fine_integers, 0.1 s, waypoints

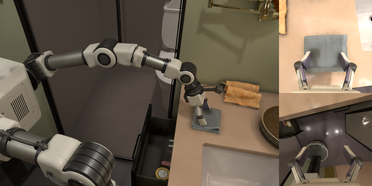R 680 -248 553, 0 0 -100, 0 -100 0, 96. L 836 326 393, 47 1 -88, 2 -100 0, 80. Camera 842 -429 1140, -28 70 -66, 93 37 0
68014,-24835,55328,31412,-2,-32,9600,83643,32650,39312,-30408,-296,-7591,8029

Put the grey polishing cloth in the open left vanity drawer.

67995,-24825,55309,31415,-1,-20,9600,83963,32631,38734,-30394,-305,-7631,8031
